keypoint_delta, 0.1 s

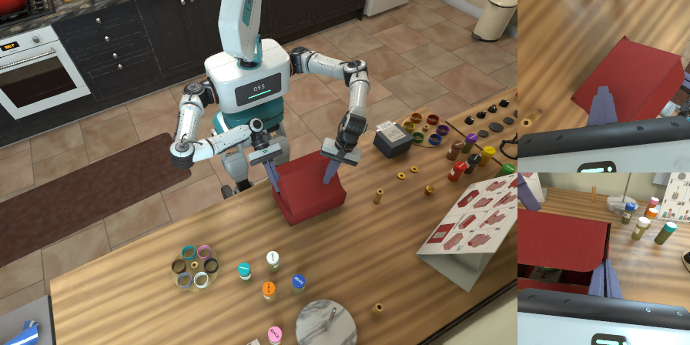R 0 1062 724, 33 57 -75, -92 0 -40, 2. L 178 1000 713, -27 96 -11, -93 -23 29, 0. Base. Camera 1166, -6 80 60, 100 7 0

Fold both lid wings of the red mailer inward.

R499500500515500506489500494 L479510498501500497501500497 B500500500
